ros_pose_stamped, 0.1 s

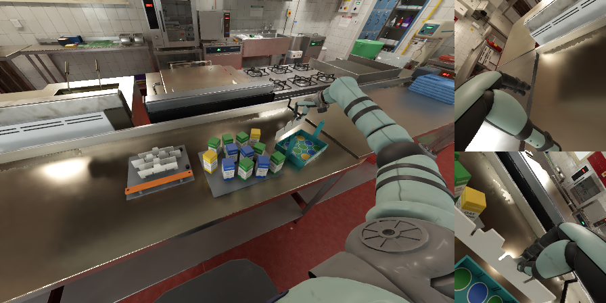R 547 -569 190, 9 -3 -100, 96 26 8, 0, tips 13 34 104, 17 44 106, 3 45 105. L 420 501 336, 0 0 -100, -77 -64 0, 81, tips 13 10 103, 18 -89 104, 3 -90 105. Base. Head -22 41. Camera 109 -34 567, 65 -28 -71, -37 -93 3
right_pose: {position: {x: 0.5467, y: -0.5691, z: 0.1899}, orientation: {x: 0.609, y: 0.791, z: 0.017, w: 0.045}}
right_gripper: {position: 0.0000}
right_thumb: {thumb_x: 0.0130, thumb_y: 0.0338, thumb_z: 0.1042}
right_index: {index_x: 0.0175, index_y: 0.0443, index_z: 0.1060}
right_middle: {middle_x: 0.0030, middle_y: 0.0449, middle_z: 0.1048}
left_pose: {position: {x: 0.4197, y: 0.5009, z: 0.3362}, orientation: {x: -0.906, y: 0.424, z: 0.001, w: 0.001}}
left_gripper: {position: 0.0806}
left_thumb: {thumb_x: 0.0127, thumb_y: 0.0103, thumb_z: 0.1033}
left_index: {index_x: 0.0178, index_y: -0.0890, index_z: 0.1043}
left_middle: {middle_x: 0.0034, middle_y: -0.0895, middle_z: 0.1052}
base: {forward: 0.0000, left: 0.0000, turn_left: 0.000}
head: {pan: -0.384, tilt: 0.716}

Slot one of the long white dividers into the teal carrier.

right_pose: {position: {x: 0.5468, y: -0.5697, z: 0.1899}, orientation: {x: 0.609, y: 0.791, z: 0.018, w: 0.044}}
right_thumb: {thumb_x: 0.0148, thumb_y: 0.0465, thumb_z: 0.0992}
right_index: {index_x: 0.0168, index_y: 0.0358, index_z: 0.1028}
right_middle: {middle_x: 0.0034, middle_y: 0.0415, middle_z: 0.1030}
left_pose: {position: {x: 0.4194, y: 0.4997, z: 0.3368}, orientation: {x: -0.906, y: 0.424, z: 0.001, w: 0.002}}
base: {forward: -0.0051, left: -0.0447, turn_left: 0.000}
head: {pan: -0.381, tilt: 0.716}
